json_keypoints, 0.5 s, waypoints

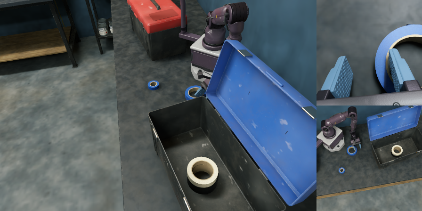R 269 78 37, 57 -41 -71, -58 -82 0, 56. Camera 1076 476 889, -54 -46 -70, -58 81 -8
{"arm": {"points": [200.2, 126.7, 121.8, 291.2, 109.1, 36.6, 247.3, 47.0, 36.5]}}

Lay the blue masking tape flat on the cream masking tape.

{"arm": {"points": [202.1, 124.9, 110.9, 276.8, 85.1, 25.2, 265.4, 68.7, 25.2]}}
